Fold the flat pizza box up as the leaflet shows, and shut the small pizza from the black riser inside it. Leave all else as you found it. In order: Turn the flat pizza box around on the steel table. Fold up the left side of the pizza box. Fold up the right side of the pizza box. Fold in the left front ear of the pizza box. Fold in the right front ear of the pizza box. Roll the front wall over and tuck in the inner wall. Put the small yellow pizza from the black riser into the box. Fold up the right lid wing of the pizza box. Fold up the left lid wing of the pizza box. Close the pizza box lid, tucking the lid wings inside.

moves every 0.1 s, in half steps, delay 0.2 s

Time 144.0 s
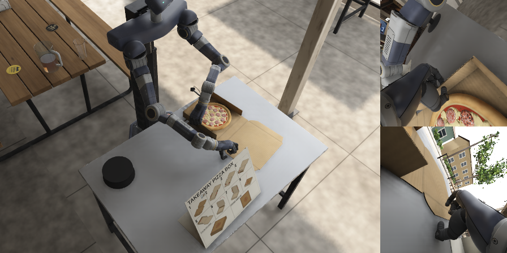C552 R573880503550582470583466545028t516517607i516576608m506544574r490540566l479539560e464842549 L524875555515598487566500575000t518462606i520447606m506456564r490459558l478459552e560840651

L500486504i503515490r499499499l500499499
hold
hold
Lr500498499
hold
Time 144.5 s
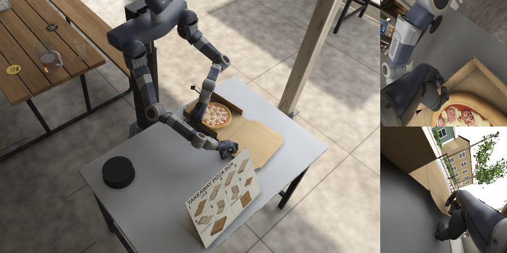C552 R573879503550581470583466545028t516517607i516576608m506544574r490540566l479539560e464842549 L525872555515598486566500575000t518462606i520448606m506455563r490458556l478458551e561838651

hold
R500496504 L501498503
hold
hold
hold
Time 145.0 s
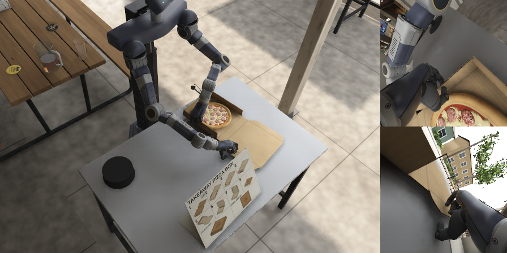C552 R573879503550582470583466545028t516517607i516576608m506544574r490540566l479539560e464842549 L525872555515598486566500575000t518462606i520448606m506455563r490457555l478458551e561838651

R507500513
R517502524
R522502532
R523498530 L499498502
R514498521 L499506502e501496498
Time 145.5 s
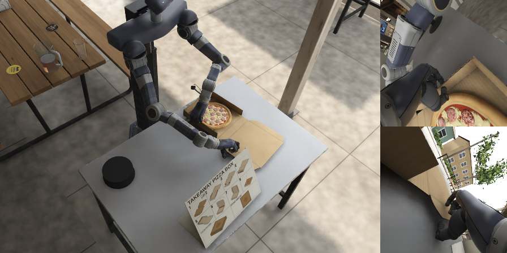C552 R575880506550582470583466545028t516517607i516576608m506544574r490540566l479539560e465842549 L525872555515598486566500575000t518462606i520448606m506455563r490457555l478458551e561839651

Rt500501500 L497512501t502486491i502511492e500498500
L497510501t501495498i501504498
Lt500501500i500499500
Lt500502500i500498500
Rt500500499 Lt500503500i500497500
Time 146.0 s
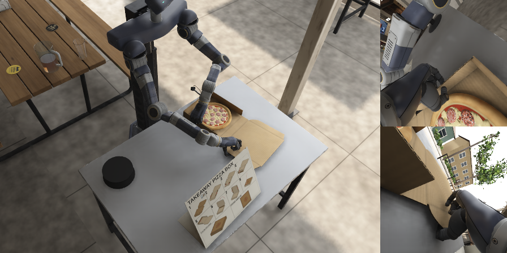C552 R578880509550582470583466545027t516517607i516576608m506544574r490540566l479539560e467842551 L525874555515598486566500575000t518462607i520448606m506455563r490457555l478458551e561838651

Li500498500
Lt500504500i499496500
Lt500503500i499496501m500501505r500502504l500502503
Lt500502500i499496501m500501506l500501503
Ri500501500 Li499497501m500500506r500502507l501502506
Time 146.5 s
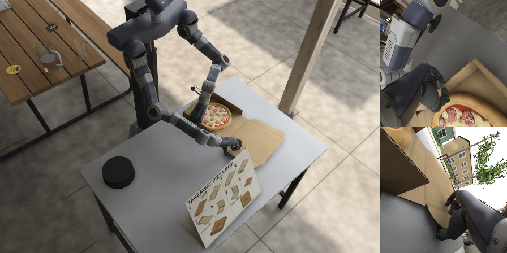C552 R578880509550581471582466545027t516517607i516576607m506544574r490540566l479539560e467842551 L525874555515598486566500575002t518466607i519443606m506455563r490457556l478458551e561838651

Lt500503500i499495501m500500506r500500504l501501503
Lm500500505r500500503
Lm500500502r500500502l500500502
Lm500500502r500500502
L499494502t500503500i500497500m500500502r500500502
